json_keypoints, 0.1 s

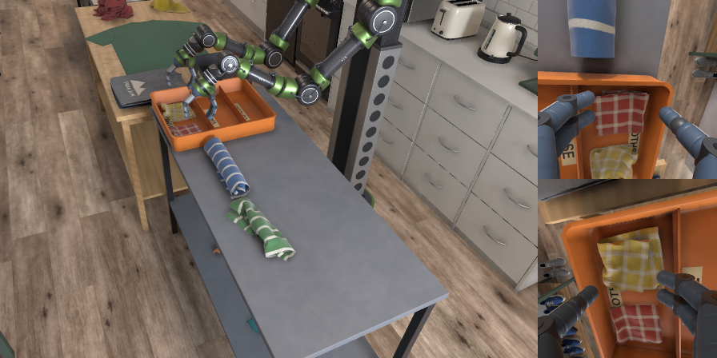R 734 -191 141, 24 -2 -97, -97 7 -24, 65, tips 0 -42 146, 12 41 147, -12 40 147. L 745 83 152, 24 -1 -97, 97 -1 24, 71, tips 0 45 146, 12 -44 147, -12 -44 147. Base. Camera 1170 1475 1083, -36 -66 -65, -90 44 5
{"right": {"points": [705.1, -189.3, 257.0, 775.3, -194.3, 150.9, 692.9, -188.4, 130.2], "thumb": [0.0, -41.7, 145.8], "index": [11.5, 40.5, 146.7], "middle": [-11.5, 40.4, 147.0]}, "left": {"points": [716.3, 83.5, 268.2, 789.3, 82.3, 162.6, 700.6, 82.9, 140.8], "thumb": [0.0, 44.7, 145.8], "index": [11.5, -43.8, 146.6], "middle": [-11.5, -43.6, 146.7]}, "base": [0.0, 0.0, 0.000]}

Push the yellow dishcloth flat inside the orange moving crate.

{"right": {"points": [718.9, -174.3, 241.1, 779.7, -178.9, 130.8, 704.1, -173.6, 115.9], "thumb": [0.0, -37.7, 145.3], "index": [11.5, 37.6, 146.7], "middle": [-11.5, 37.0, 146.5]}, "left": {"points": [716.2, 83.5, 268.3, 789.5, 82.2, 162.8, 700.3, 82.8, 140.8], "thumb": [0.0, 45.0, 145.8], "index": [11.5, -44.0, 146.6], "middle": [-11.5, -44.0, 146.7]}, "base": [0.0, -0.1, 0.000]}
